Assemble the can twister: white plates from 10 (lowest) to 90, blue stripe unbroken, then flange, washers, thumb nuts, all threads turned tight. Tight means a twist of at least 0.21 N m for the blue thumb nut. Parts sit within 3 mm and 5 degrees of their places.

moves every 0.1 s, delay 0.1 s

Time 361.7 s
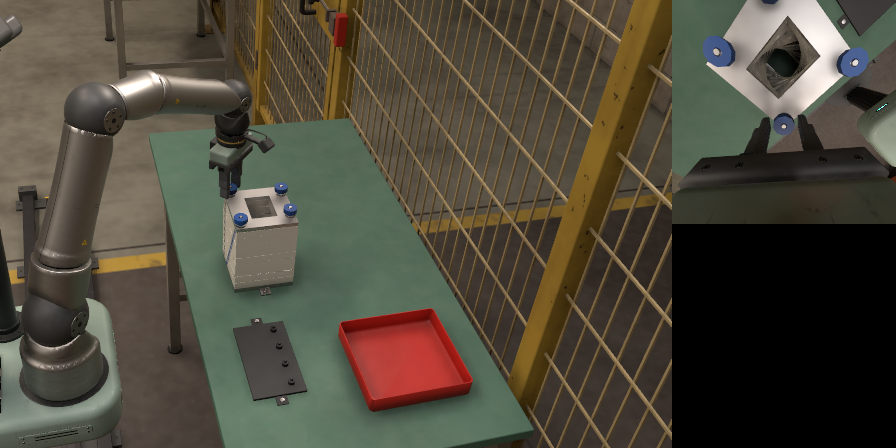C538 R468770622500600500477500403039e417685553

R500500500500490500500
R500500500
R500500500500500500461
hold
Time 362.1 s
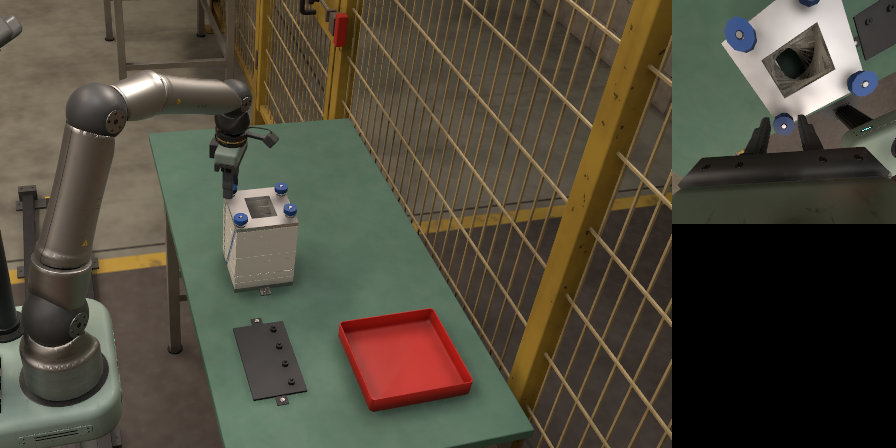C538 R468771622500600500486500401028e417685553

hold
hold
R500501500500504500500
R500501500500523500500
R500501500500542500500
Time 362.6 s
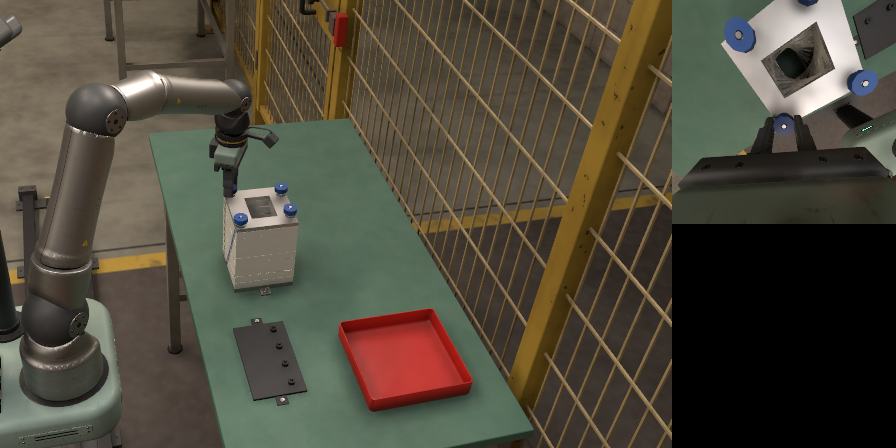C538 R468771622500600500478500402027e417685553

R500501500500550500500
R500501500500552500500e493500505
R500501500500553500500
R500501500500553500500
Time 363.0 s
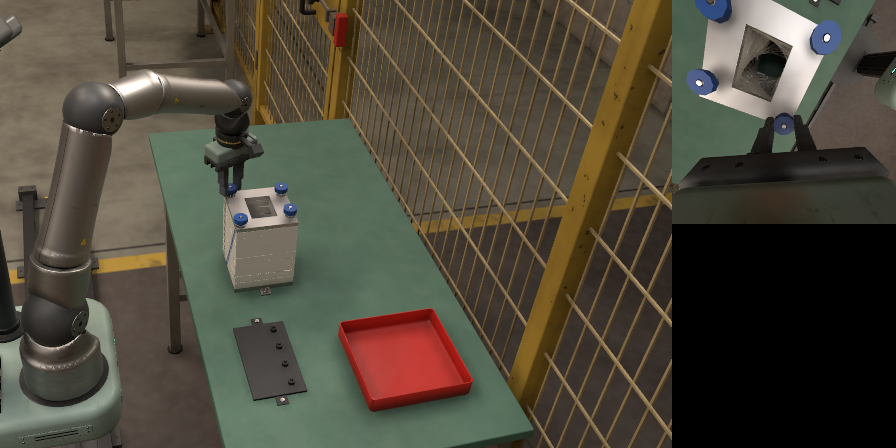C538 R468771622500600500416500445027e414685555

R500501500500552500500
R500501500500552500500
R500501500500552500500
R500501500500548500500e493502506
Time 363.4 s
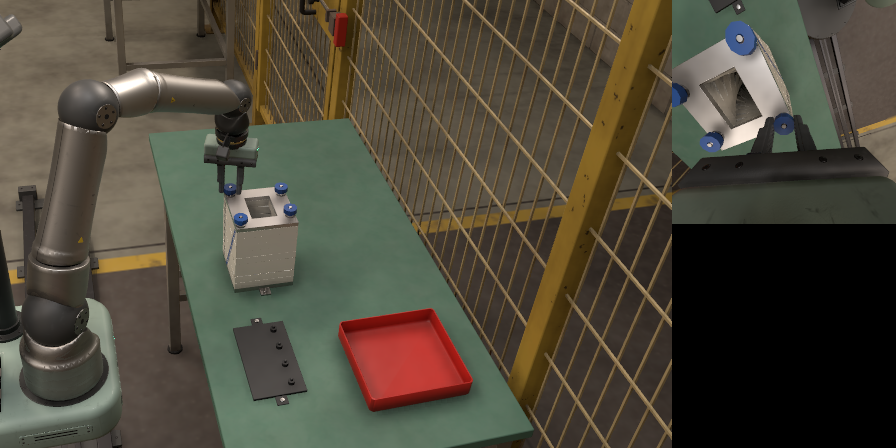C538 R468771622500600500403500523027e412685556

R500501500500530500500
hold
hold
hold
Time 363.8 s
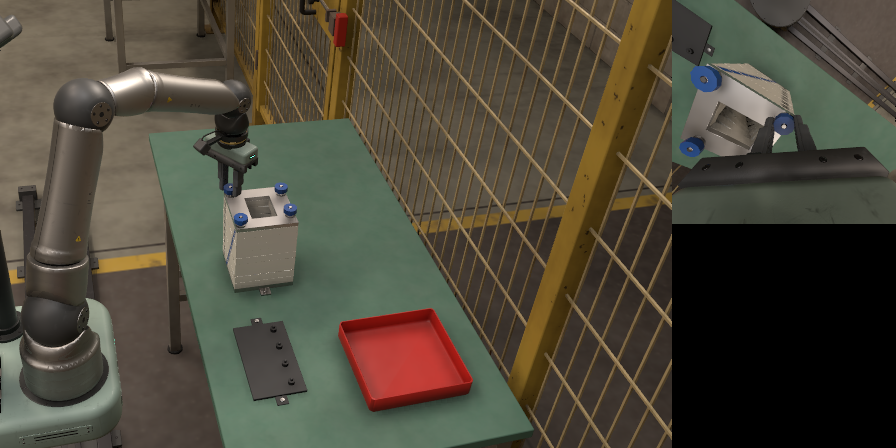C538 R468771622500600500417500556027e411685557

R500501500499523500500
R500501500499546500500
R500501500500552500500
R500501500500553500500
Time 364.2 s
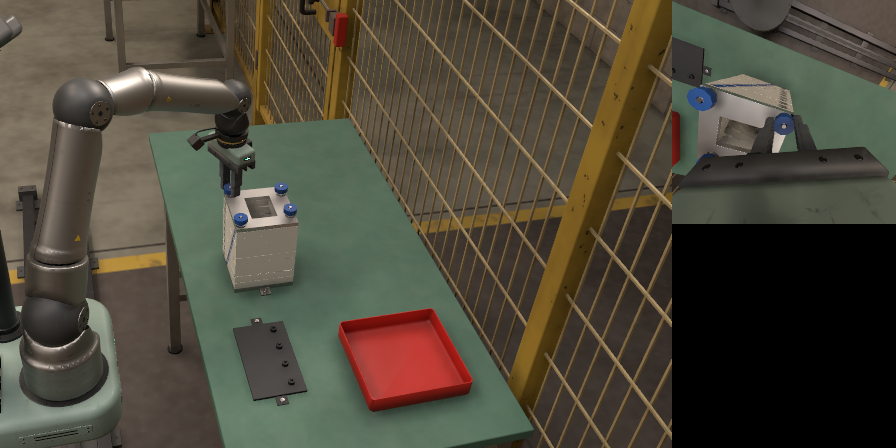C538 R468771622500600500450500586027e409686559

R500501500500554500500e491502508
R500501500500553500500
R500501500500553500500
R500501500500553500500
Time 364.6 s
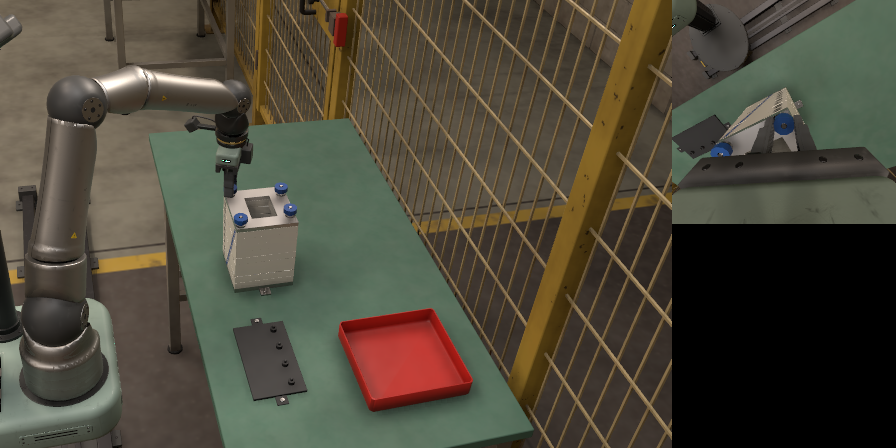C538 R468771622500600500529500596027e406686562

R500501500500554500500
R500501500500555500500e489505510
R500501500500554500500
R500501500500555500500
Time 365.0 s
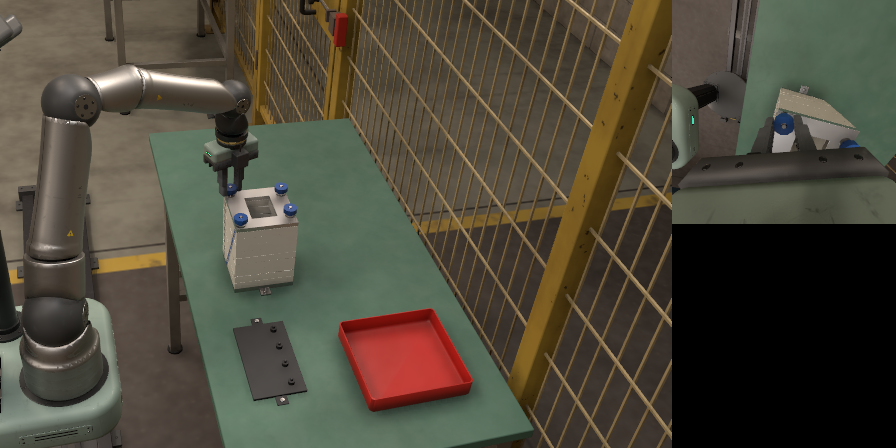C538 R468771622500600500589500545027e402688565

R500501500500555500500
R500501500500552500500e487508514
R500501500500538500500
R500501500499522500500
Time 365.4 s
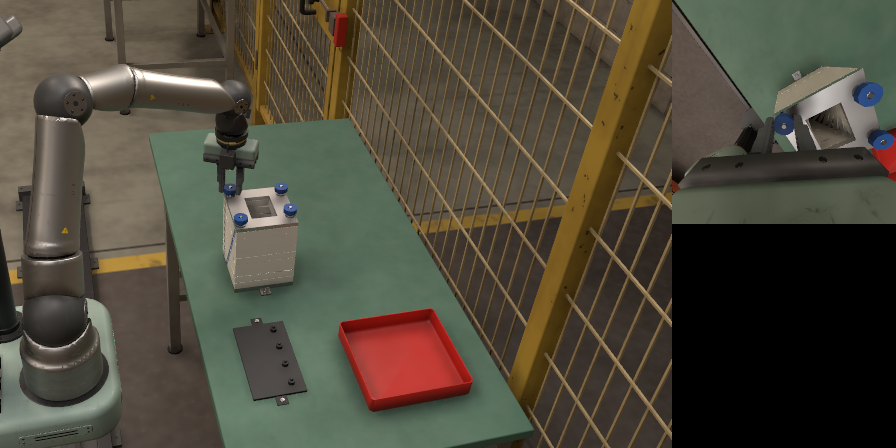C538 R468771622500600500596500472027e397691570

hold
R500501500500505500500
R500501500500503500500
hold
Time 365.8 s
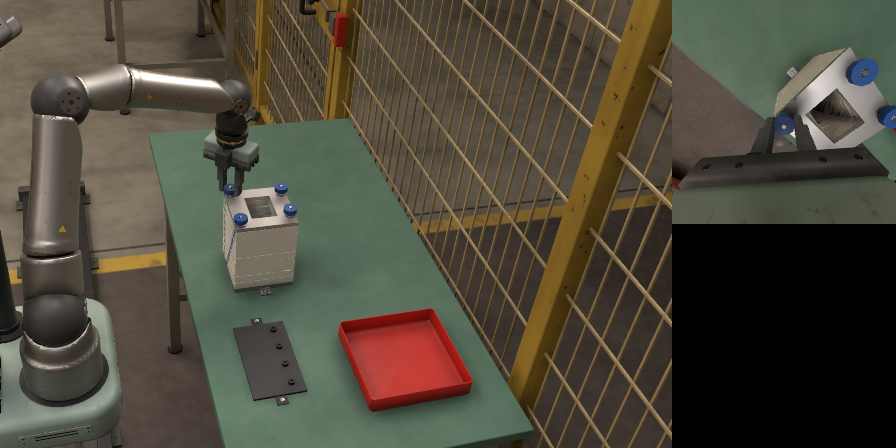C538 R468771622500600500592500461027e397691571

R500501500500502500515
hold
R500500500
hold
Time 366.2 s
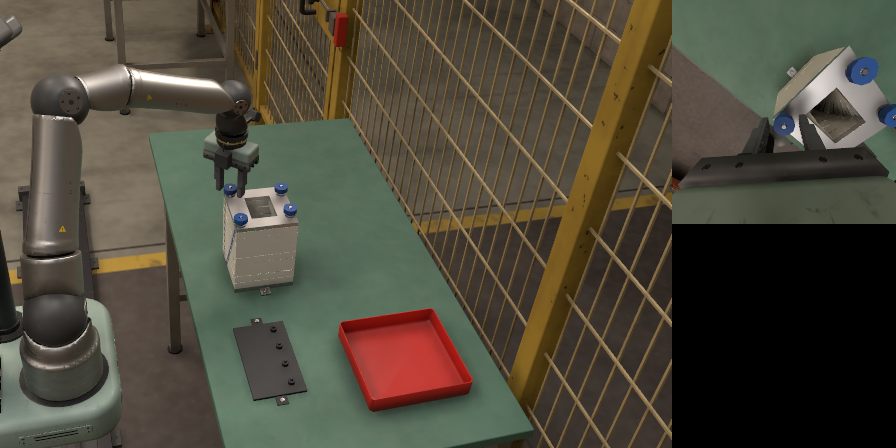C538 R468771622500600500592500460042e397691571

hold
hold
R500498500
R500492500
R500487499
